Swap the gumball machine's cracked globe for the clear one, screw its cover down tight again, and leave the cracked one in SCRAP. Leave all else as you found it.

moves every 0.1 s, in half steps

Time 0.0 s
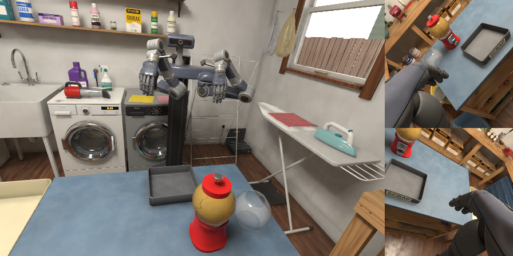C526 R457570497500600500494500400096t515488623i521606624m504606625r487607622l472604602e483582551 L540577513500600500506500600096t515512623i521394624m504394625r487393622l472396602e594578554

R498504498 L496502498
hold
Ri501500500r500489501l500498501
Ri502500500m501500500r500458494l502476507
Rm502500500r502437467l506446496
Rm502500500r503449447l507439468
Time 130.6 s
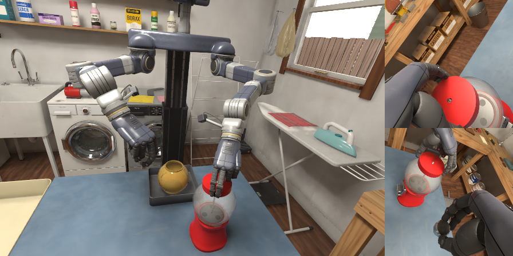C526 R473586367500600500592500462018t514530624i524566625m505559625r490543556l478542551e402543441 L531603369500600499525501597084t516502624i523403625m506403625r490457556l478458551e581538463

hold
Lt500475500
hold
L499502508
L499498508
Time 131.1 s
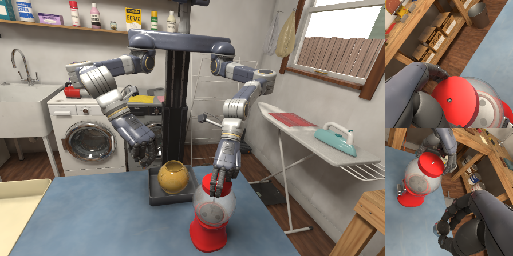C526 R473586367500600500592500462018t514530624i524566625m505559625r490543556l478542551e402543441 L531603369500600499525501597084t516502624i523404625m506403625r490457556l478458551e581538463

L499494508
L499492508
L500490506
L500488506
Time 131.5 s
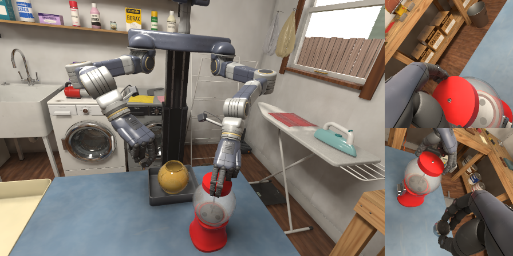C526 R473586366500600500592500462018t514530624i524566625m505559625r490543556l478542551e402543441 L531602369500600500525500597084t515502624i524403625m506403625r490457556l478458551e581538463

hold
hold
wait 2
L500498506
hold
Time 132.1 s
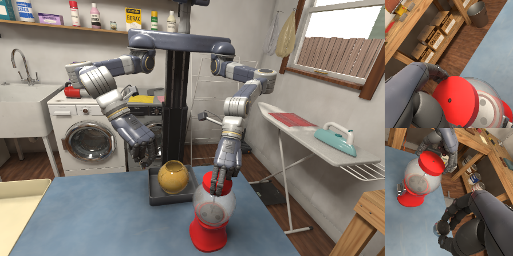C526 R473586366500600500592500462018t514530624i524566625m505559625r490543556l478542551e402543441 L531602369500600500525500597084t515502624i524403625m506403625r490457556l478458551e581537463

L500500506
hold
L500500506
L500500506
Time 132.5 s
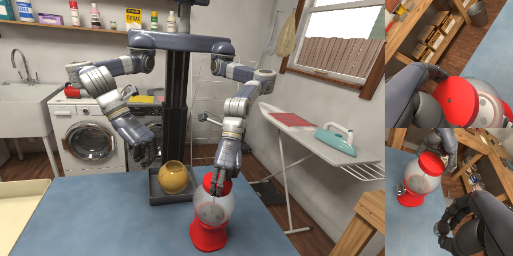C526 R473586367500600500592500462018t514530624i524566625m505559625r490543556l478542551e402543441 L531602368500600500525500597084t515502624i524403625m506403625r490457556l478458551e581538463

L500500506
L500500506
L499502508
L499502508
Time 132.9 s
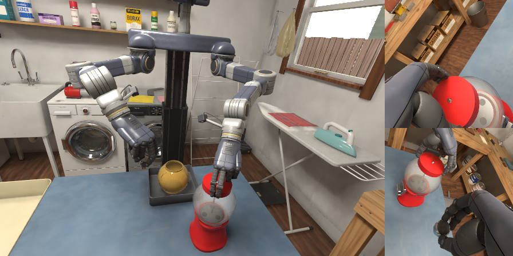C526 R473586367500600500592500462018t514530624i524566625m505559625r490543556l478542551e402543441 L531603369500600500525500597084t515502624i524403625m506403625r490457556l478458551e580538463

L499502508
L499502508
hold
hold
hold
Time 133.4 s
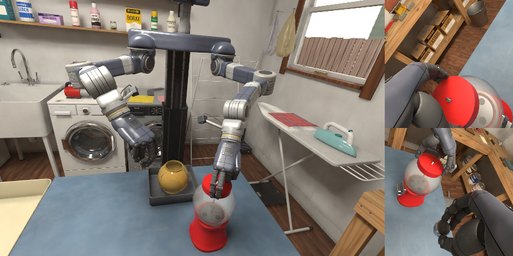C526 R473586366500600500592500462018t514530624i524566625m505559625r490543556l478542551e402543441 L531604369500600500525500597084t515502624i524403625m506403625r490457556l478458551e580539463

L500498506t500487501i499507501m500506500
Lt500501500i500501500m500501500
L497498508t500501500i500498500m500498500
Lt500502500i500497500m500497500
Lt500502500i500496500m500496500
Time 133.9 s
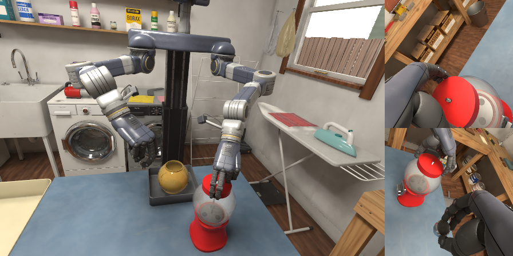C526 R473586367500600500592500462018t514530624i524566625m505559625r490543556l478542551e402543441 L531604369500600500525500597089t515505624i524401625m506401625r490457556l478458551e580539463

Lt500507499i500493500m500492500r500501502l500501501
Lt500508499i500493499r500503503l501503503
Lt500505499i500496499m500496500r500502506l501502505
Lr500501504
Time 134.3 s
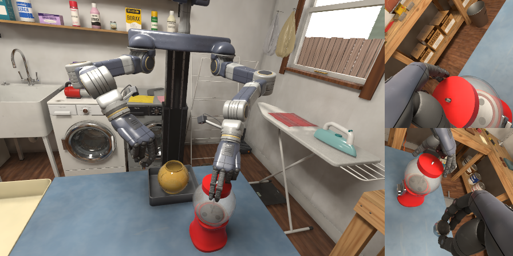C526 R473586367500600500592500462018t514530624i524566625m505559625r490543556l478542551e402543441 L531604369500600500525500597096t515513623i524393624m506394625r490460559l479461554e580539463

Li500501500l500500502
Lr500499504l500500503
hold
Ll500500503
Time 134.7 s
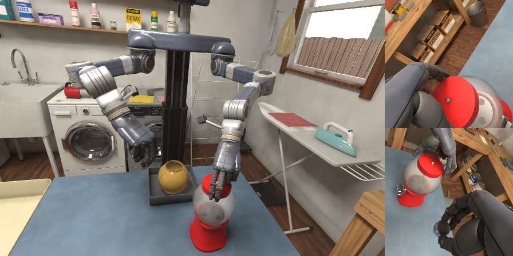C526 R473586367500600500592500462018t514530624i524566625m505559625r490543556l478542551e402543441 L531604369500600500525500597096t515512623i524394624m506394625r490459564l478461558e580539463

Lr500500502
Lr500501501
Ll501500501
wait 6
L500494506
L500490506
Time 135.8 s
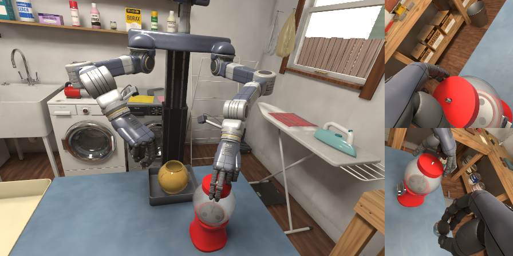C526 R473586367500600500592500462018t514530624i524566625m505559625r490543556l478542551e402543441 L531604369500600500525500597096t515512623i524394624m506394625r490460566l479461560e580539463

L500480506e471504485
L499470508e473498486
L503460516e483496489
L505456532
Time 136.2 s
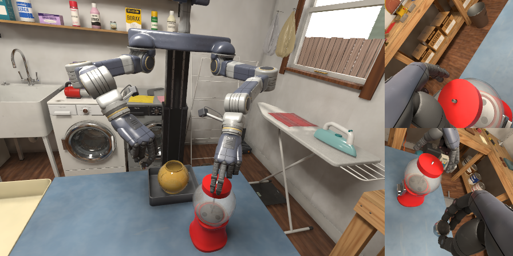C526 R473586366500600500592500462018t514530624i524566625m505559625r490543556l478542551e402543441 L531597370500600500525500597096t515512623i524394624m506394625r490460566l479461560e581535464

L512458553
L518472579
L523486596e546488536
L525494601e545488540
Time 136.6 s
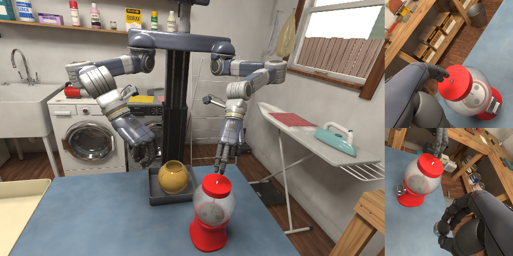C526 R473586367500600500592500462018t514530624i524566625m505559625r490543556l478542551e402543441 L535592387500600500525500597096t515512623i524394624m506394625r490460566l479461560e593528473

L524498603500498500500e541494540
L522500602e541500545
L522498602e537502545
L522500602e535500549
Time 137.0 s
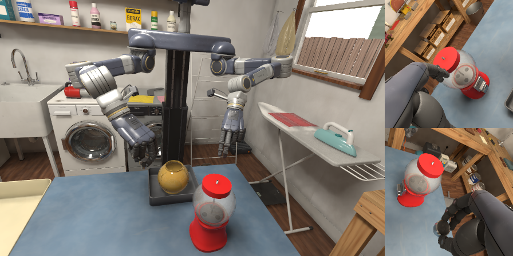C526 R473586367500600500592500462018t514530624i524566625m505559625r490543556l478542551e402543441 L541591409500600499524501597096t515512623i524394624m506394625r490460566l479461560e605524487

L522500602e532500552
L522500602e531500556
Rt503518494m501496498 L520500590e523500549
L513500569
